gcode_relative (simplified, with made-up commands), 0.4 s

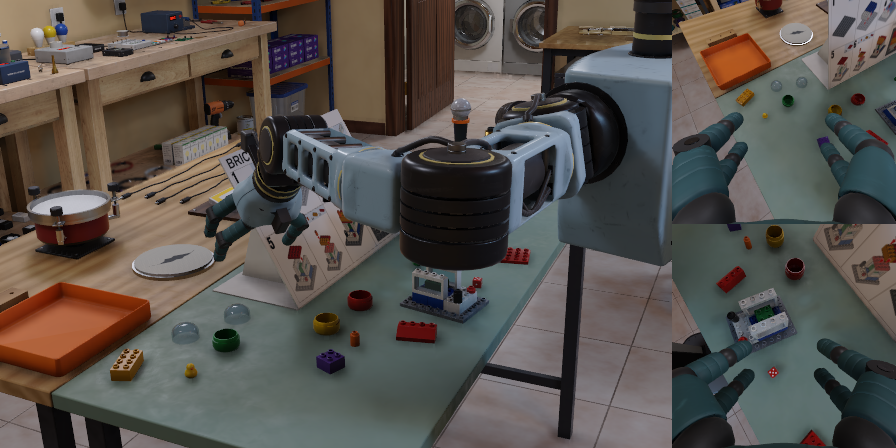R 443 -151 114, 17 52 -84, 95 -30 0, 63, tips 19 -39 122, 19 41 125, -19 41 127, -19 -41 127. L 441 358 260, 66 -22 -72, -32 -95 0, 85, tips 19 51 131, 19 -50 131, -19 -50 131, -19 50 131. Base. Camera -382 1065 669, 64 -68 -35, -74 -67 -4

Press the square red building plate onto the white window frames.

T1 G91 G1 X4.9 Y-66.3 Z5.6 A-0.9 B0.7 C-15.7 S55.2
T1 M100 (thumb) 0.0 0.3 -0.2
T1 M100 (index) 0.0 -2.9 -4.8
T1 M100 (middle) 0.0 -0.1 -0.1
T1 M100 (ring) 0.0 1.1 -2.0
T2 G91 G1 X0.1 Y-0.3 Z0.1 A0.0 B0.0 C0.0 S85.1
